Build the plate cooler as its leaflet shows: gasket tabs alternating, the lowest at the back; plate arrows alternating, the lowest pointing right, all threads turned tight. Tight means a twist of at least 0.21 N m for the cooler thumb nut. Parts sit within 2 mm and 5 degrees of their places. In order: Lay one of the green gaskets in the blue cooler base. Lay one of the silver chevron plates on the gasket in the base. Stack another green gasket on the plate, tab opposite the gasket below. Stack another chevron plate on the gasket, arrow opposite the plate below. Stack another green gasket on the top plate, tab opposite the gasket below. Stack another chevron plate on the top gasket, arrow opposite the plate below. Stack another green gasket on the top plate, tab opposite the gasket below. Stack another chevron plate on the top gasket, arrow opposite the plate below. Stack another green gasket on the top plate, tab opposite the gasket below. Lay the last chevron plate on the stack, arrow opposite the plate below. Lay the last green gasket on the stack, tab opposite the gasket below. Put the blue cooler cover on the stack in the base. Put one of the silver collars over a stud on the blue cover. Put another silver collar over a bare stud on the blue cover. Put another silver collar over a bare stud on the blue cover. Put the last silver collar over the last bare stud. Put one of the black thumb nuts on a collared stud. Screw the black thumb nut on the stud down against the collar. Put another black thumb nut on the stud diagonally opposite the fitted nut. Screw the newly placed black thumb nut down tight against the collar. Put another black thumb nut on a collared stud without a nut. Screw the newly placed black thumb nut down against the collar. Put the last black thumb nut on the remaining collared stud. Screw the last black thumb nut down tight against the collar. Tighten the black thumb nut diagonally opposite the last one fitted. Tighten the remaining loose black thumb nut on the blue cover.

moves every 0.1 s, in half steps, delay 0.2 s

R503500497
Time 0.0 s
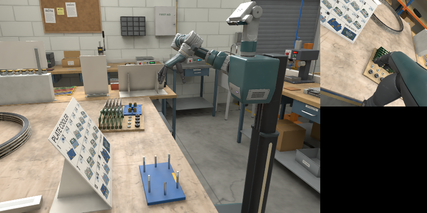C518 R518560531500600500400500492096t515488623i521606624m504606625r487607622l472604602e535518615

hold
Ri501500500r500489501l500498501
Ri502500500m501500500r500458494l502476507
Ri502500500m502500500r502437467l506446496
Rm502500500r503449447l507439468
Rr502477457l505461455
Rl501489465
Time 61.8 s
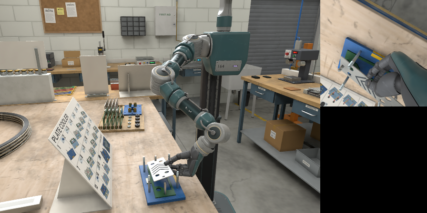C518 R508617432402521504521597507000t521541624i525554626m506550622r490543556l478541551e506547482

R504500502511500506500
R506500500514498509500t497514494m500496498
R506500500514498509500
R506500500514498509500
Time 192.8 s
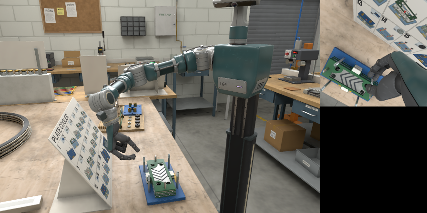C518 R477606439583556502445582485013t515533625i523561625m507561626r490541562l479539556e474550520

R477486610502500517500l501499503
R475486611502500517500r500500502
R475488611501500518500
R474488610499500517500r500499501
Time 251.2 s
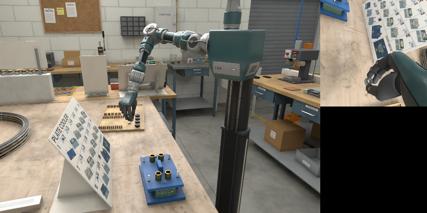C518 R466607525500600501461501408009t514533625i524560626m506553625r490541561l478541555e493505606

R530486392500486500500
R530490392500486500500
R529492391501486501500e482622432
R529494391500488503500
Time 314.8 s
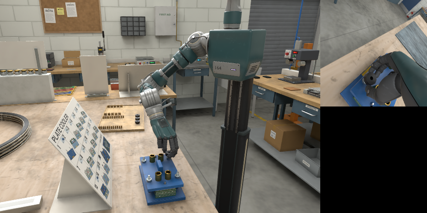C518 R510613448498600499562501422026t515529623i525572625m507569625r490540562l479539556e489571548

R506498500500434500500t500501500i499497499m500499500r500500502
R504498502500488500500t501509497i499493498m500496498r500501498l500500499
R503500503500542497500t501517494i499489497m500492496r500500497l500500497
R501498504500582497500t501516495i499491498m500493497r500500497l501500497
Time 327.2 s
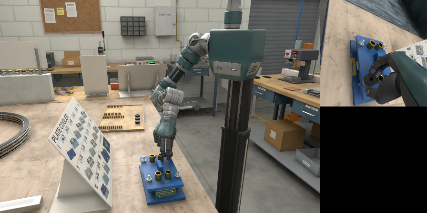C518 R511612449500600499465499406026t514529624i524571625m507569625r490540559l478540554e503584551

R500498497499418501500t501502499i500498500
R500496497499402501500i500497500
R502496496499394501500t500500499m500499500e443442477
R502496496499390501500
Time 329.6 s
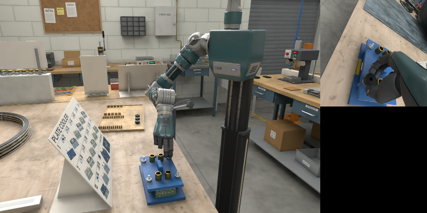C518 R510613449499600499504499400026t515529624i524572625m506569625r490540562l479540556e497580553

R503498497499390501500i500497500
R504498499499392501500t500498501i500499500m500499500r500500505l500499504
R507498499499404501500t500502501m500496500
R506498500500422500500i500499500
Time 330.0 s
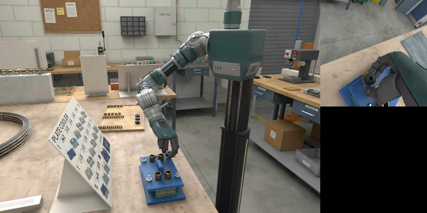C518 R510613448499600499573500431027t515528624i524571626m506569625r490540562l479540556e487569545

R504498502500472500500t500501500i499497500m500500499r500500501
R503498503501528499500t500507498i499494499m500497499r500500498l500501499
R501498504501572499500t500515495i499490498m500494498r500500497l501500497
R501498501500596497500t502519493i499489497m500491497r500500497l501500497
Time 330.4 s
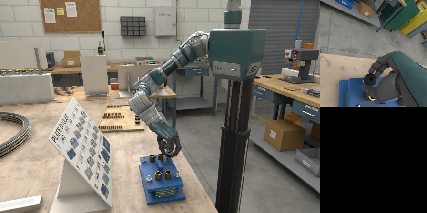C518 R510613448499600498593500463025t516529625i524571626m506567625r490540566l479539559e486566534

R503498500500606497500t503519493i498488497m499489496r500500497l501501497e525534570
R503498500499610499500t504519493i498487496m499489495r500500497l501500497e549556558
R503498500499610499500t504520493i498485496m499487496r500500497l500500498
R503498500499608499500t503519493i498486496m500490496l500500498e569562521
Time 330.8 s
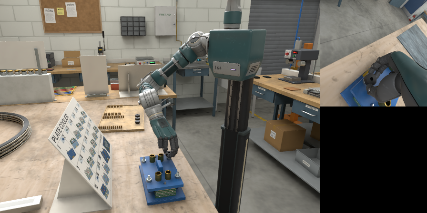C518 R510613449500600500550500413020t515533623i524570626m506566625r490540562l479540556e488570547

R503498500499598499500t501509498i499494499m500496499r500501500l500501500
R503500500500582500500t499500500i500501500m500502500r500500502l500500501
R501500499500534500500t499500500i500502500m500503500
R500500497500478503500t500499499i500503500m500503500r500500501
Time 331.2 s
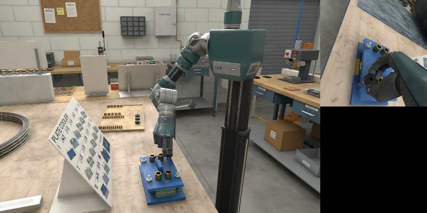C518 R511612449500600498479498402020t515531624i524569625m506565624r490540560l479540554e501583552

R497500497500432503500i500503500m500503500
R500500497500406503500i500501500
R500498497500394503500i500499500m500501500
R503496497500388503500m500499500e443446466
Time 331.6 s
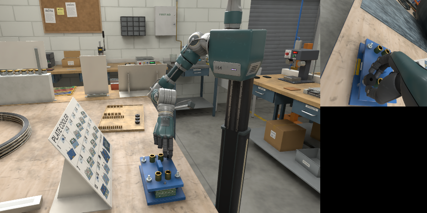C518 R511613449499600499499499400027t515529623i524572625m506568624r490540562l479540555e500582552

R503496497499388501500t500498500i500498500r500500501l501500501
R504496499499390501500t500496501i499499500m501501501r500500504l500500504
R504498499499400501500t500500501m501497501
R504498499500416500500m501501501
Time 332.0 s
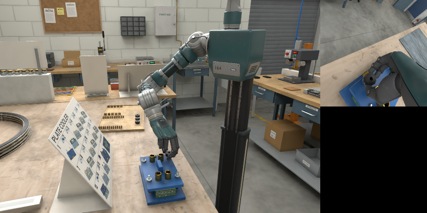C518 R510613448498600499570500428026t515529623i524572626m506568624r491540562l479539556e488571546

R503498500501460499500t500503501m500501500
R503498503501516499500t500501499i500497499m500498499
R503498503499564499500t500510497i500492499m499492498r500500498l500500499
R503498503499592499500t501519493i499488497m499488496r500500497l501500497
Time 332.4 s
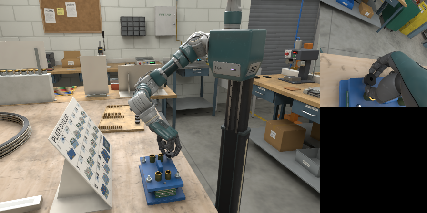C518 R510613448499600499594500465026t516529624i523571626m507569625r490540566l478539559e486567534

R501498501500606497500t502522492i498487497m499487495
R503498500500610497500r500500497e543546561
R503500500500610497500i498487497r500500497l500500498e564564545
R503500500499610499500l500500498
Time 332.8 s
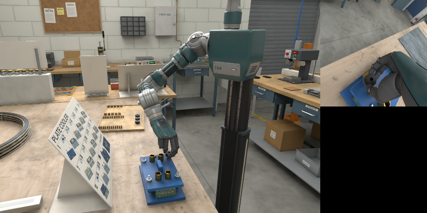C518 R510613449499600499553500415020t515532623i524569625m506566625r491540563l479540556e488570547

R503500500499600499500t501511497i499494498m500494498r500500499l500500499
R501500499500586500500t500501500i500501500m500501500r500500502l500500501
R500500500500546500500t500499500r500500502
R499500499500490503500t500499500i500502500m500502500
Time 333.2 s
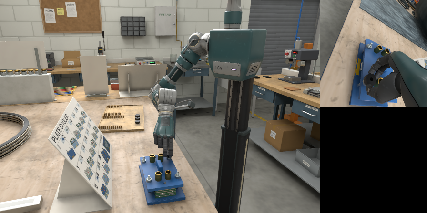C518 R511612449500600498482498402021t515531623i523568625m506565625r491540560l479540555e501583553

R499500499500440503500i500502500m500502500
R499498499500410503500
R500498497500394503500e430440489
R502498496500388503500i500499500
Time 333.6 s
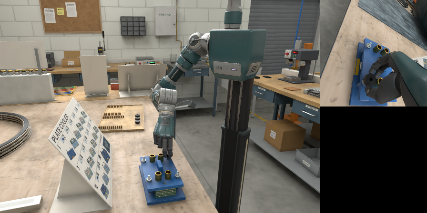C518 R511613449499600499495499400025t515529624i523571625m506568625r491540562l479540556e502583552

R504498496499386501500i500497500
R504496499499388501500
R503496500499398501500t499501501i500499500m501496501r499500504l500499504
R503496500500414500500
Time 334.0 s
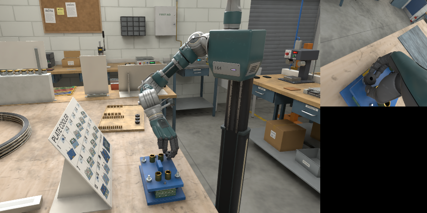C518 R510613448498600499567500426025t516529624i523571626m506568625r491540562l479540556e489572547

R503498500500440500500t500499500i500497499m501500500
R503498503500472500500t501508497i500493498m500496497r500501499l500501499
R503500503500492500500t500518494i499489498m500492496r500500497l501500497
Rt501523492i498487497m499488495l501501497
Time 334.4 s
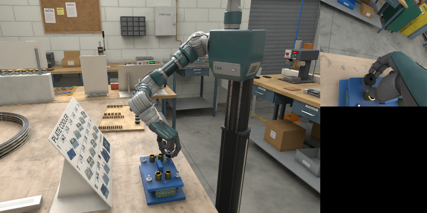C518 R510613448499600498596500471025t517529624i524570625m506568626r490540566l478539560e487567533

Ri498487497r500500497l501501497
R503498500500516500500i498486496m500487495r500500497
R503498500500540500500l500500498
R501498501501568499500t502518494i499488497m500490496r500500497l500500498
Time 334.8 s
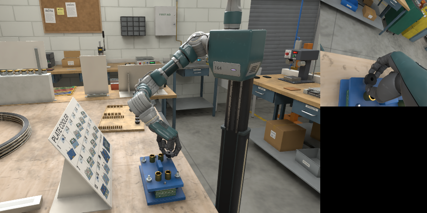C518 R510613448500600498596500471021t516532624i523569625m506567625r490540562l479540556e487567533

R501498501500590497500t501515495i499491498m499492497l500500498
R501498501500604497500t502517494i499490497m499491496r500501497l500501498e520526574
R501498501499608499500t502520493i498488497m500489496l500501498
R503498500499608499500t502518494i498488497m500490496r500501498l500501498
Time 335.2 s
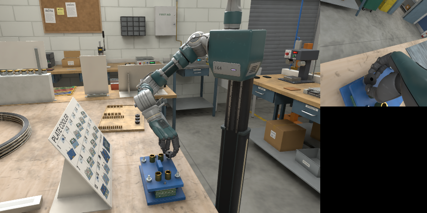C518 R510613448499600499569500427022t516531624i524569625m506567625r490540559l478540553e488570543

R503498500499608499500t501521493i498487497m500489496r500501499e556554524
R503498500500600497500t500512496i499493498m500494498
R501500499499586499500t500501500i500499500m499500500r500500501l500500501
R501500499500550500500t500499500i500501500m500501500
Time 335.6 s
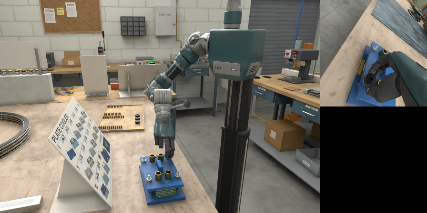C518 R511613449500600499499499400021t517531624i524568625m506566625r490541557l478541551e496578553

R499498499500494503500i500503500m500502500
R499500499501444504500t500500499i500503500m500503500
R499500499500412503500i500502500
R501498499500396503500i500499500m500501500
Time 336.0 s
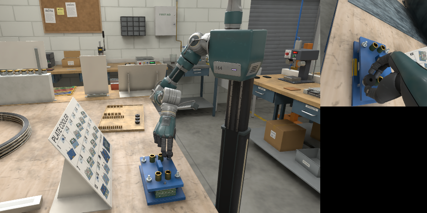C518 R511612448499600498480498402026t517528624i524570625m506568625r490541558l478541552e503584552

R503498497500390503500t500498500r500499501l500499501e441444473
R503498497499390501500t499497501r500500502
R504498499500390500500r500500502l500500502
R504496499500396500500t498502501i499499500m500496500r500500507l501499506
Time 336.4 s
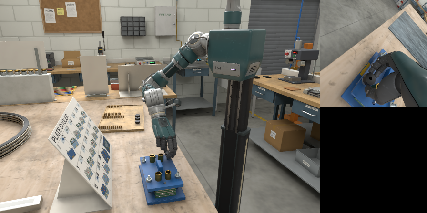C518 R510613448498600499550500413028t517528623i524571626m506570625r490540559l478541553e490573550

R504498499500410500500t499504500i499500500
R503498500500442500500m500496500
R503498503500500500500t500503499i500496499m500499499
R501498504501552499500t500511496i500492498m500496498r500500498l500500499
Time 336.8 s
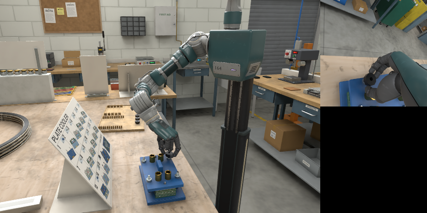C518 R510613448499600498593500463026t516528624i523572626m506567625r490540565l479539559e486567536

R501498504500586497500t501520493i499488497m500491496r500500497l501500497
R501498501500602497500t503522492i498487497m500489496
R504498502500608497500t503520493i498486497m500488496r500500497l501501498e535540566
R504498502499610499500r500500497l500500498e558560550
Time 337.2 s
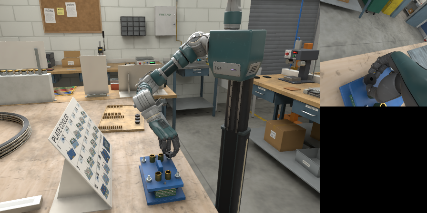C518 R510613448499600499572500431020t515533623i524570625m506567625r490540563l479539557e486568542

R504500499499610499500m499489496l500500498
R503500500499606499500t502513496i499491498m499493498l500500499
R503500500499592499500t501504499i499499500m500499500r500500501l500500501
R501500499500562500500t500500499i500501500m501502500
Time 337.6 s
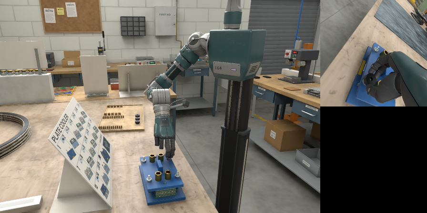C518 R511613449499600499504499400020t515532623i524569625m506565624r490540560l479540555e496579552

R500500497500506500500t500499500i500502500m501502500
R500500497500454503500t501499500i500503500m500503500
R499498499500418503500t501500500i500502500
R500498497500398503500i500499500m500501500e432440495
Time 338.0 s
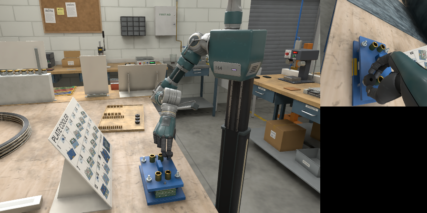C518 R511612448500600499478499403024t514529623i524570626m507567625r490540562l479540556e505585551

R502496496499388501500
R504496496499386501500
R503496497499388501500
R504498499499394501500t500500501i499498500m499497501r500500504l500499504
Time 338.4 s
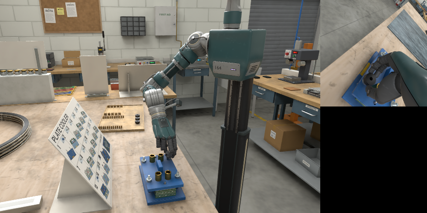C518 R510613448499600499548500412025t515529623i524571626m507569625r490540562l479540556e492574550

R506498500499410501500t500501501m499499501
R504498502500440500500t501504499i499495499m500497499l500500502
R501498501501494499500t502513496i499491498m500494497r499501498l500501498
R501498501501546499500t502522492i499487496m500490495r500500497l501500497
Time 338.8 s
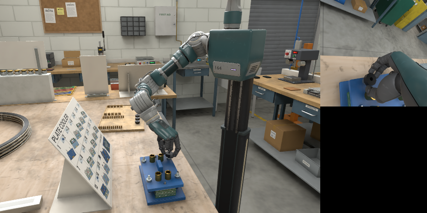C518 R510613448499600498593500463024t515530624i524570626m506568626r491540565l479539559e487568536

R501498504499584499500t501516495i499490497m500492497r500500497l501501497
R503498503499602499500t502513495m500493497r500500497l501501498e516526576
R503496503500610497500t503516494i498489497m499492497r500500497l501501498
R503498500500610497500t503518493i498487497m499490496r500500497l500500498
